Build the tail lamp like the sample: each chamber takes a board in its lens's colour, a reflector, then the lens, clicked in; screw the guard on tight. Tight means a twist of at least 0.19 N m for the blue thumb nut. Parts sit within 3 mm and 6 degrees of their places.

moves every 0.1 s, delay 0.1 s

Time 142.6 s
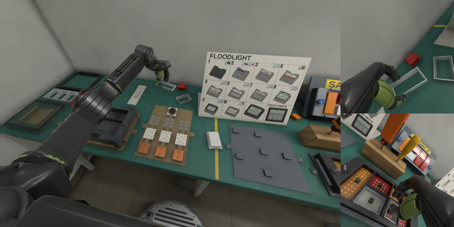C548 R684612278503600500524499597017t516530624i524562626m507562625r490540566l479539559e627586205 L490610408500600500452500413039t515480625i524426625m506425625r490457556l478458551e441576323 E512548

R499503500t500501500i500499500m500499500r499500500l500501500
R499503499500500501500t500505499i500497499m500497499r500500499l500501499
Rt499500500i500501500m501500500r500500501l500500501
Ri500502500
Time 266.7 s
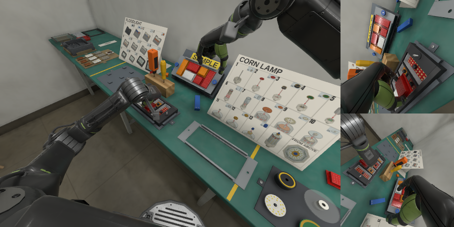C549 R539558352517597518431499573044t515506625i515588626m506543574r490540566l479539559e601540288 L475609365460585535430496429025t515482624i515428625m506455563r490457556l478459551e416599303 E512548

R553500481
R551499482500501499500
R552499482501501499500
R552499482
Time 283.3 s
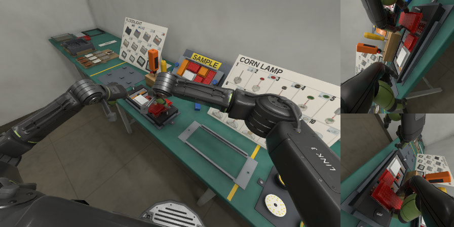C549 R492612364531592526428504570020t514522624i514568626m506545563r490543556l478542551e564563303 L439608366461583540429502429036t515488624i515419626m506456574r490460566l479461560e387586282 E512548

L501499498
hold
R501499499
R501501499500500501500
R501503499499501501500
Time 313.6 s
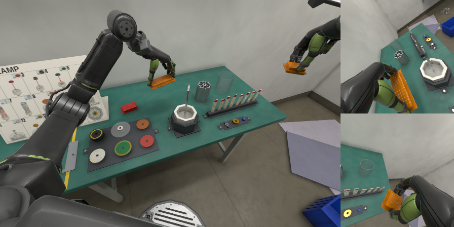C548 R607555353500600500537500593039t514520624i524573625m507574625r490543556l478541551e618553274 L492576366500600500416500445096t515509624i521397625m504397625r487404621l472405607e425575319 E512548

hold
hold
B500504505
Lt501482503i500511502 B499510513
Rt503518496 B497517522
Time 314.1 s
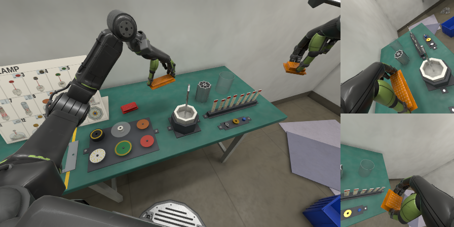C548 R607556353500600500537500593039t514519624i524573625m507574625r490543556l478541551e618553274 L492576366500600500416500445096t515509624i521397625m504397625r487404621l472405607e424575319 E512548

B496524531
B495531540
B494537547
B492542554
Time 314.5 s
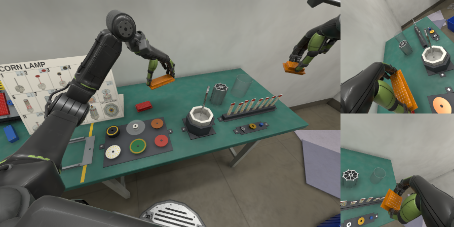C549 R606555353500600500537500593039t515520624i524573625m507574625r490543556l478541551e618553274 L491576366500600500416500445096t515509624i521398625m504398625r487404621l472405607e423575319 E512548

B491548561
B490552567
B489555572
L498499499 B488558575
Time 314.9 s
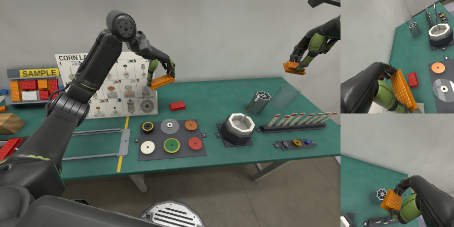C549 R606556352500600500537500593039t515520624i524573625m507574625r490543556l478541551e618553274 L492576366500600500416500445096t515509624i521398625m504398625r487404621l472405607e423575318 E512548

B488561580
B487562581
B487563582
B487564582
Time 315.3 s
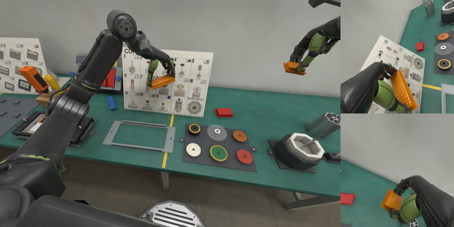C549 R606555352500600500537500593039t515520624i524574625m507574625r490543556l478541551e619553273 L492577366500600500416500445096t515509624i521398625m504398625r487404621l472405607e424575318 E512548

B487562581
B487560579
B488558576
B489555570
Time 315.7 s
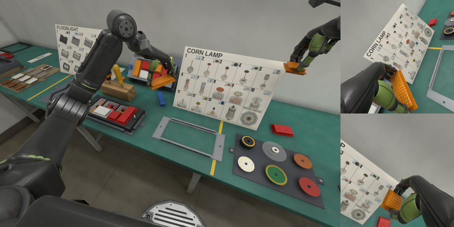C549 R607555352500600500537500593039t515520624i524574625m507574625r490543556l478541551e619553273 L492577366501600500416501445096t515509624i521398625m504398625r487404621l472405607e425575318 E512548

B490551565
B492545559
B493540553
B494535546
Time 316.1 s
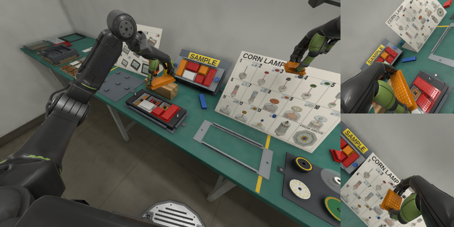C549 R607555352500600500537500593039t515520624i524574625m507574625r490543556l478541551e620553273 L493577366501600500416501445096t515509624i521398625m504398625r487404621l472405607e426575318 E512548

Lt499482504i499510503 B495528536
B496522528
B498515519
B499508510
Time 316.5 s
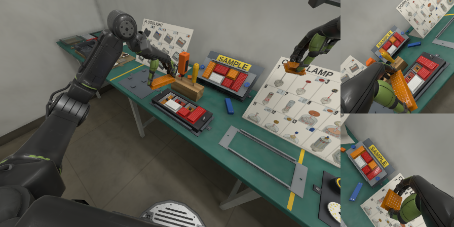C549 R607555352500600500537500593039t515520624i524574625m507574625r490543556l478541551e620553273 L493577366501600500416501445096t515509624i521397625m504398625r487404621l472405607e426575319 E512548

Rt501517497
hold
hold
hold
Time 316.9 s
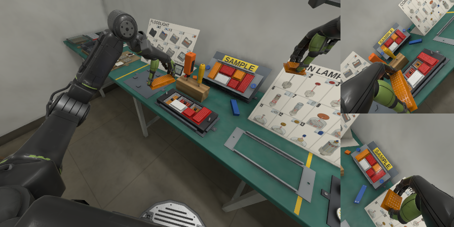C549 R607555353500600500537500593039t515519624i524573625m507574625r490543556l478541551e619553274 L493577366500600500416500445096t514509624i521398625m504398625r487404621l472405607e425575319 E512548

Lt501483504
hold
hold
hold
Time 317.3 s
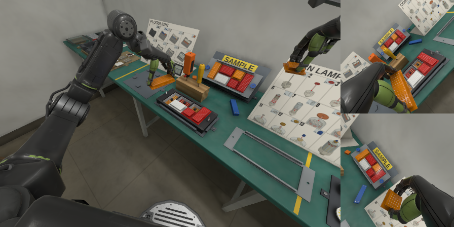C549 R607555353500600500537500593039t515519624i524573625m507573625r490543556l478541551e619553274 L492577366500600500416500445096t515509624i521398625m504398625r487404621l472405607e425575319 E512548

L503508504500498500500
L506518510499496500500
L510528516499495500500
L512533520499493499500
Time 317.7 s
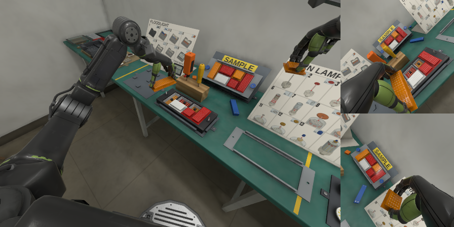C548 R607555353500600500537500593039t515519624i524573625m507573625r490543556l478541551e619553274 L494582370500600499419500442096t515509624i521398625m504398625r487404621l472405607e426577319 E512548

L514537521499492499500
L514538522500492499500
L513538522500492499500
L512534520500493499500
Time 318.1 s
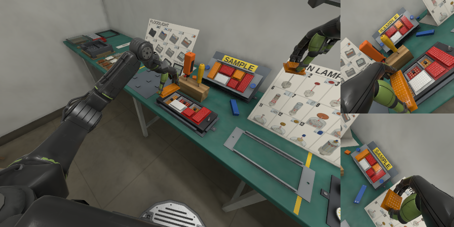C549 R607555353500600500537500593039t515519624i524573625m507573625r490543556l478541551e618553274 L500599379502600497426499433096t515509624i521398625m504398625r487404621l472405607e431582318 E512548

L509527515500494500500t501483504i499509502m500507501
L506518510500496500500
L503508504
Li500507501m500505500
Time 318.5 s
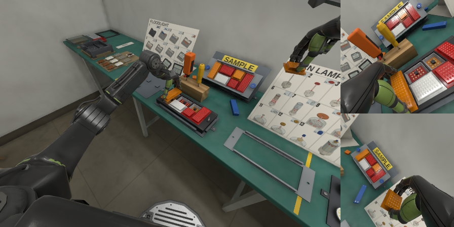C549 R607555352500600500537500593039t515519624i524573625m507573625r490543556l478541551e618553274 L504609386502600496431499428096t515510623i521399626m504399626r487405621l472405607e437586318 E512548

hold
hold
hold
L499501500501499499500
L499503500501499498500
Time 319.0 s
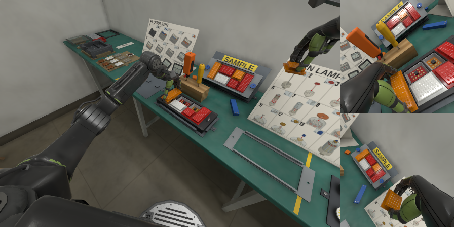C549 R607555352500600500537500593039t515519624i524573625m507573625r490543556l478541551e618553274 L504610386502600497431499428096t515511623i521399626m504399626r487405621l472405607e437586318 E512548

L499504500500500498500
L498504500500501498500
L498504500501500498500
L499505500501500498500
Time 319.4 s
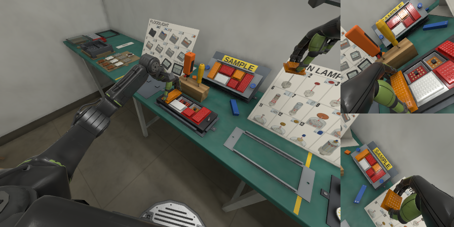C549 R607555352500600500537500593039t515519624i524573625m507573625r490543556l478541551e618553274 L504612386505600498431502428096t515511623i521399626m504399626r487405621l472405607e437588317 E512548

L499504500
L499503502
L499503503t501481504i499505501
L500503503
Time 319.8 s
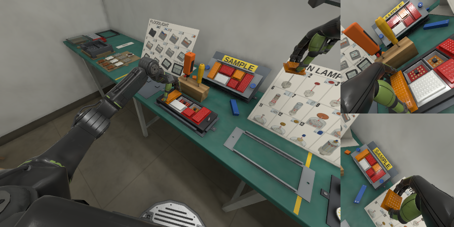C549 R607555352500600500537500593039t515519624i524573625m507573625r490543556l478541551e618553274 L504614387507600498431503428096t515511623i521399626m504399626r487405621l472405607e436589316 E512548

Rt500517496i499492499 L500503503
L499503503501500500500
L499503500503500500500t500482504
L500504498504500501500
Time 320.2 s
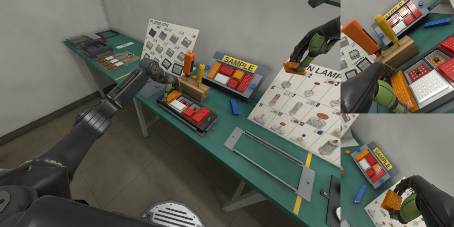C548 R607555353500600500537500593039t515520624i524574625m507574625r490543556l478541551e619553274 L504616389507600499431504428096t516512623i521399626m504400626r487404621l472405607e437589317 E512548

L500506498503499502500t498480504i500506501m501504500
L499508499
L499510499t499481504i500505501
L499512499
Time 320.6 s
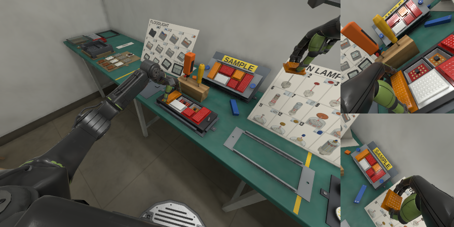C548 R607555353500600500537500593039t514520624i524574625m507574625r490543556l478541551e618553274 L504616389505600502431505427096t515512623i521399626m505400626r487404621l472405607e437590316 E512548

L499514499
L498516499
L498518499t501478505i500509502m500505500
L498520499
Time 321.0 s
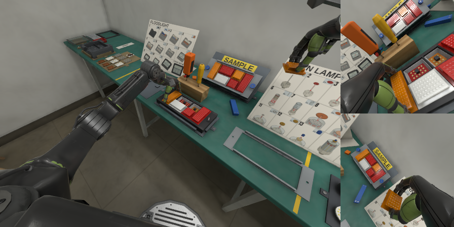C548 R607555353500600500537500593039t514520624i524574625m507574625r490543556l478541551e618553275 L504617389505600503432506427096t515513623i521400626m505401625r487404621l472405607e437591317 E512548

L498521499
L498500500
L498500499
hold
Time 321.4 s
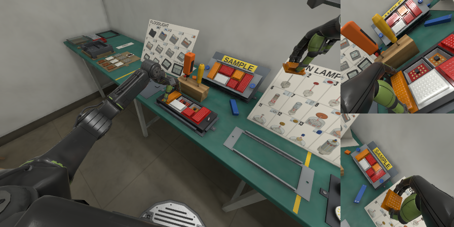C548 R607556353500600500537500593039t514520624i524574625m507574625r490543556l478541551e618553275 L504616389504600501431504427096t515514622i521401626m504401625r488404621l472405607e438590317 E512548

hold
hold
Rt502517497
L498501498
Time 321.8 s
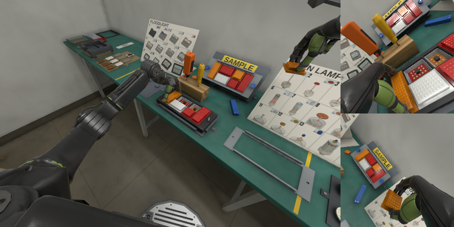C548 R607555353500600500537500593039t514520624i524574625m507574625r490543556l478541551e618553274 L504616389505600502431505427096t515514622i521401626m505401625r488404621l472405607e437590316 E512548

L498498498
L498497499t499478505
hold
hold
hold
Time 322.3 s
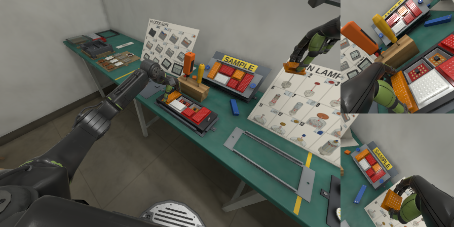C549 R607555352500600500537500593039t515520624i524574625m507574625r490543556l478541551e618553274 L504616388504600502431504427096t515513623i521401626m504401625r488404621l472405607e437590316 E512548

L499494499
L500491500
hold
hold
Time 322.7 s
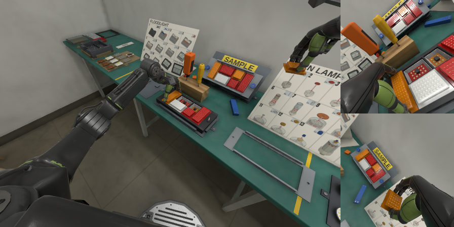C549 R607555352500600500537500593039t515520624i524574625m507574625r490543556l478541551e618553273 L504615388504600502431504427096t515512623i521401626m505401625r488404621l472405607e437590316 E512548

hold
L499495500501501499500
hold
R499499499
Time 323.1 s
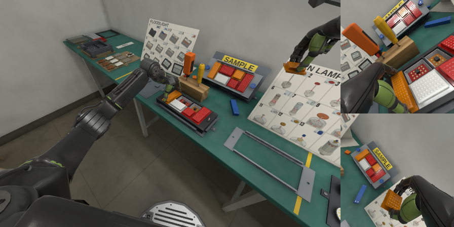C549 R607555352500600500537500593039t515520624i524574625m507574625r490543556l478541551e618553273 L504615388505600502431505428096t516512623i521401626m505401625r488404621l472405607e437590316 E512548

L499499499500500500500
Lt497480504m500506500
hold
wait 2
R489506501500502500500 L499495499t499487503i500505501m500504500
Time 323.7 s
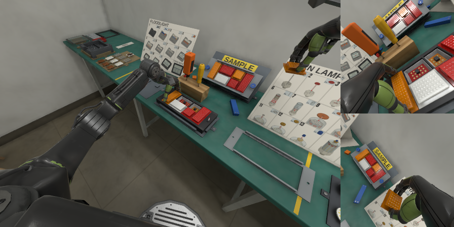C549 R607555352500600500537500593039t515520624i524574625m507574625r490543556l478541551e618553273 L504616388505600502431505428096t515512623i521401626m504401625r488404621l472405607e436590316 E512548

R477514504500503500500 L500493500501500500500t500497501i500501500m500501500l500499500
R465522506500504500500 Lt500501500i500498500m500498500r500498500
R459527508500506501500 L499495500t500503498i500495498m500496500r500496500l500497499
R455530509499507501500 L499496499t500507497i500490497m500491499r500492500l500494497
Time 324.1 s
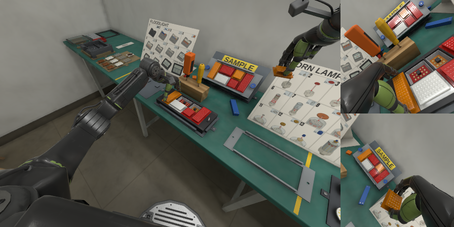C549 R598561354500600500541500591039t515520624i524574625m507574625r490543556l478541551e616557276 L504614388505600504431506428094t515512623i521405627m504401625r488404621l472405607e436590316 E512548

R455530509499506501500 L499492499t500503498i500490496m500491498r500487498l500491495
R455530509500506501500 L499487498
R456530508500506501500 L496484498i500493497
R456530508500506500500 L484488498l500497498
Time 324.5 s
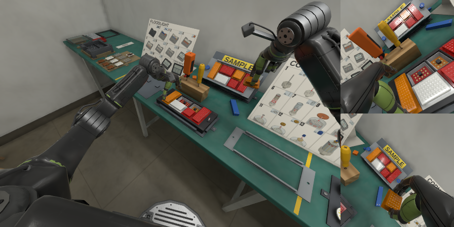C549 R579575358498600500550501587039t515520624i524574625m507574625r490543556l478541551e608564284 L504611388505600503431506428096t515516621i521397625m504391624r487391620l473398603e437588317 E512548

R456529509500506500500e473510517 L469495497
R455530509500506501500 L457498496i500495497
R455530508500507501500 L450499496
R456530508500507501500 L449499496l499497498
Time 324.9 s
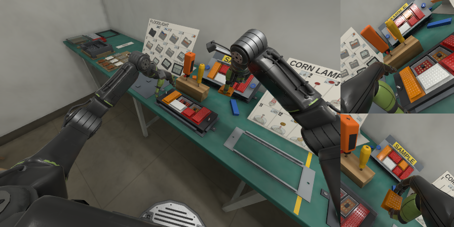C549 R560588362497600500557502582039t515520624i524574625m507574625r490543556l478541551e596569291 L493607387505600503431506428096t515516621i521395624m504390623r487390620l473398603e428588315 E512548

R457530509500506501500e468502514 L452499496i501495498
R458529509500506501500e471492513 L460498497
R462528508500506501500e469496511 L469498497
R472524505500504501500 L484499497i500497498
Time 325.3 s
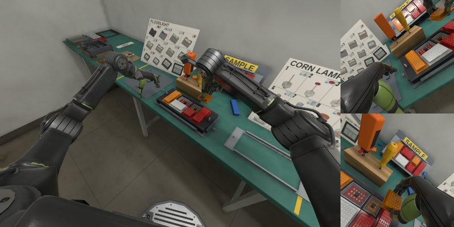C549 R541602367496600499565503576039t515520624i524574625m507574625r490543556l478541551e582570297 L473607386505600503431506428096t515516621i521394624m504390623r487390620l473398603e415588309 E512548

R483518502501503500500
R493510500 L501498499
hold
R501499499500500501500
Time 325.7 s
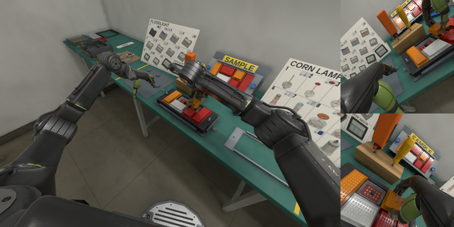C549 R532611368496600500569503573039t515520624i524574625m507574625r490543556l478541551e574573299 L468607386505600503431506428096t515516621i521395624m504390623r487390620l473398603e413588308 E512548

hold
hold
L501499499
L502499499
R502498499
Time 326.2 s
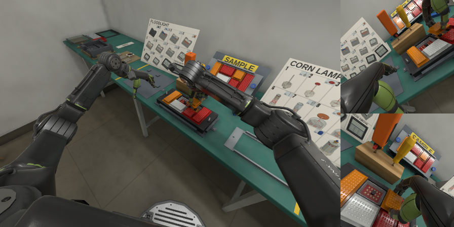C549 R532611368495600500569504573039t515520624i524574625m507574625r490543556l478541551e574573299 L468607386505600503431506428096t515516621i521395624m504390623r487390620l473398603e413588308 E512548

L502499498
hold
hold
hold
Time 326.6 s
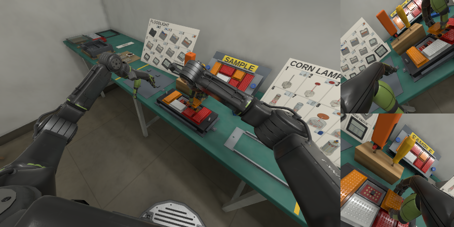C549 R532610368495600500569504573039t515520624i524574625m507574625r490543556l478541551e574573299 L469607386505600503431506428096t515516621i521395624m504390623r487390620l473398603e413588308 E512548

R501500498
R502502498501500500500
R503504498
R503504497501499500500
R503504497502499500500
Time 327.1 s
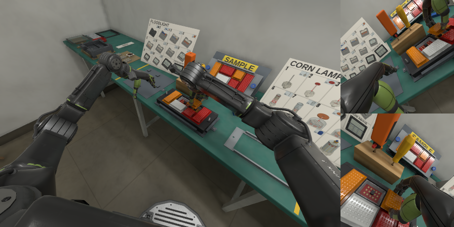C549 R533612368495600501569503573039t515520624i524574625m507574625r490543556l478541551e575574299 L469608386505600503431506428096t515516621i521395624m504390623r487390620l473397603e413588308 E512548

R502505498
R501505498
R501504499
R503503499
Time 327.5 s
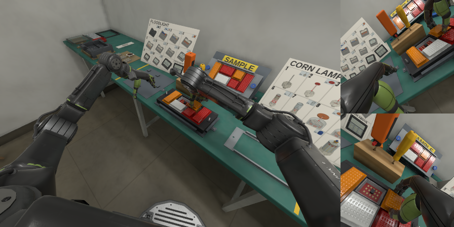C549 R533614368495600502568502573039t515520624i524574625m507574625r490543556l478541551e576575298 L469607386505600503431506428096t515516621i521395624m504390623r487390620l473397603e413588308 E512548

R505503499
R505503499
R505503499
R505503499
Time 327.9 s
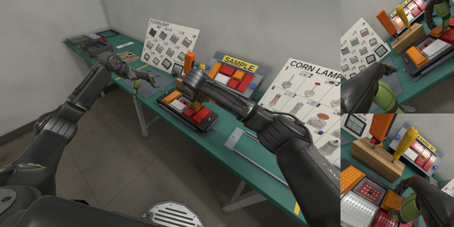C549 R535616368495600502568502573039t515520624i524574625m507574625r490543556l478541551e577576297 L469607386505600503431506428096t515516621i521395624m504390623r487390620l473397603e413588308 E512548

R503503499500500499500
R500503499500500496500
R499504499500500495500
R500503499500500497500
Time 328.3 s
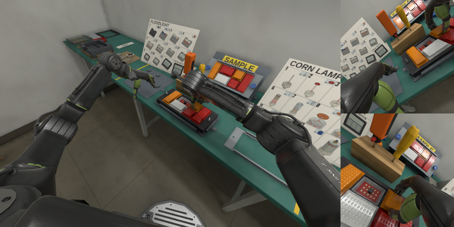C548 R535618368498600502568499573039t515519624i524573625m507573625r490543556l478541551e577577297 L469607386505600503431506428096t515516621i521395624m504390623r487390620l473397603e413588308 E512548

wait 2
R501499499t501510498i500496499m499496499
R502497500t500501500i500499500m500499500
R502494500t500498500i500502500m500502500
R501491499t500498500i500503500m500503500
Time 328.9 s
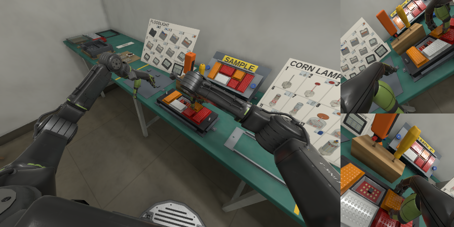C549 R535618368500600502568499574040t515518624i524573625m506573625r490543556l478541551e576577298 L469608386505600503431506428096t515516621i521394624m504390623r487390620l473397603e413588308 E512548

R500489498
R500491498m500501500
R500494499r500498503l500500503
Rr500497504l500499503
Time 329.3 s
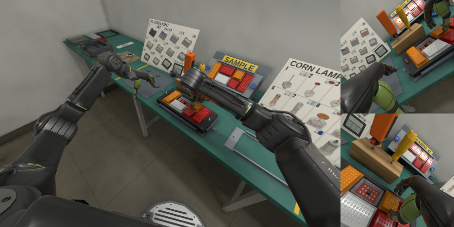C549 R535614368500600502568498573045t515516624i524576625m507576625r490543556l478541551e576575298 L469607386505600503431506428096t515516621i521394624m504390623r487390620l473396603e413588308 E512548

Rt500501500r500498506l501498506
Rl500499504 Ll500498498
Rt500506500i500494500m500494500r500500506l501499505
Rt500502500i500499500m500499500r500500504
